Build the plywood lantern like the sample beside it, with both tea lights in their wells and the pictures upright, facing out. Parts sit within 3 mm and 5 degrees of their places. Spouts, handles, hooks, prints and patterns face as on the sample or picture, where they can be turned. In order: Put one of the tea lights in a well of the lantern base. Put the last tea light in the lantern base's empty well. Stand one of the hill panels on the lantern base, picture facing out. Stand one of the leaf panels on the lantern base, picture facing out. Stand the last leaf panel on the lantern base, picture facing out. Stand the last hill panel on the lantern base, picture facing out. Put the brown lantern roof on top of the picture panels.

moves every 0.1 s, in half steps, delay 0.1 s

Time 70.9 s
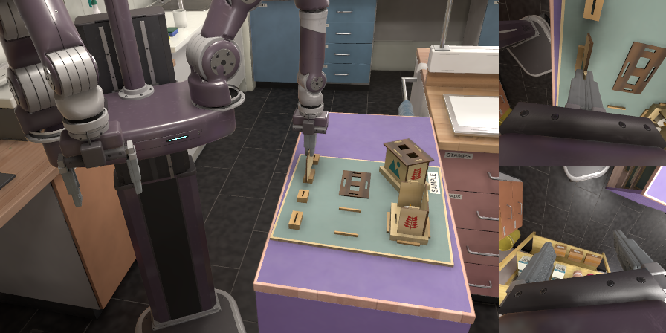C533 R429612405500600500596500527094e400504443 L535667522499600500596501472003e527542519

Re500502500 L522434465e509438464
L543460432500500500500
L560492404
L569508389500502500500
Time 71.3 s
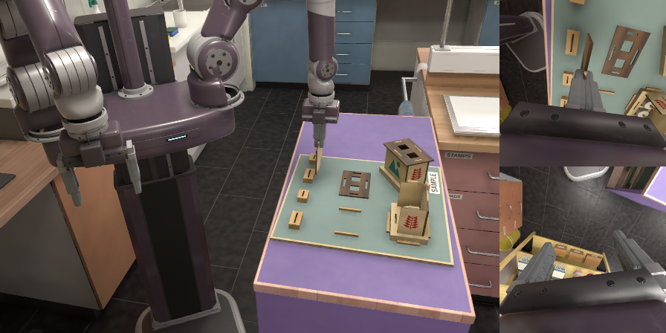C533 R429612405500600500596500527094e400505443 L542656512499600500596501472003e528531511

L573510388
L571510388
L571510388498500496500
L570510391
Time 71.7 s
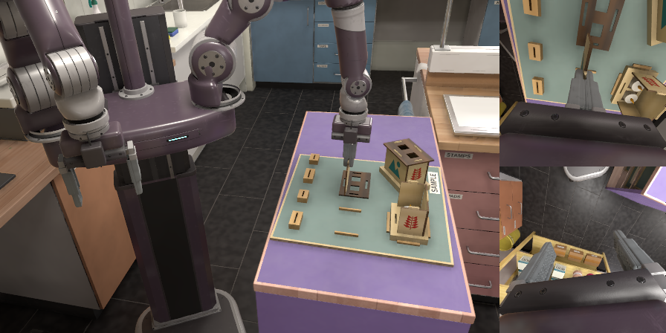C533 R429612405500600500596500527094e400505444 L559659488499600501596502472003e536535491

L572510397
L573512416496500500500
L572514438
L556512462
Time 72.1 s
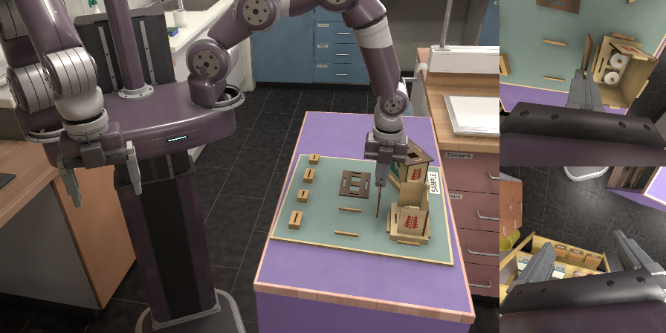C533 R429612405500600500596500527094e400505444 L575661468499600500596501471003e541543478

L537508480497500497500
L518504492
L506500500
hold
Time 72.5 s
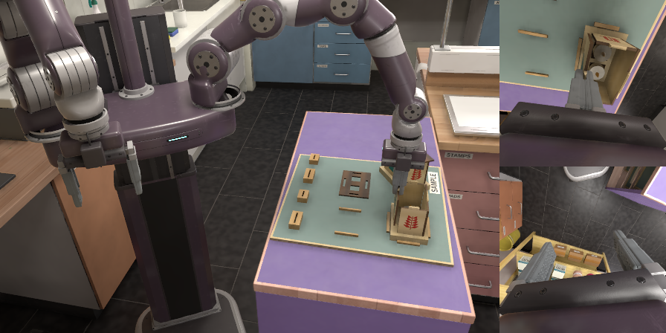C533 R429612405500600500596500527094e400505444 L582663464500600499596500471003e544549475

hold
L498498501
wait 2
L500500500
L504504498
